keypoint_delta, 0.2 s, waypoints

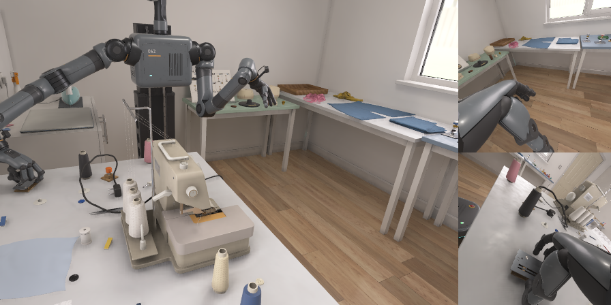R -702 553 946, 0 100 1, 100 0 -9, 33, tips 17 13 113, 27 80 114, 6 44 74, -13 40 66. L 221 327 1451, 38 89 -26, -41 -9 -91, 96, tips 17 13 122, 29 -106 123, 6 -107 125, -18 -107 121. Base. Camera 1312, 2 38 92, 100 -6 0

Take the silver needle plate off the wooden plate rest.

R500505500496500500505500498t500498500i500501500m500500500r500500500 L500500500 B500500500
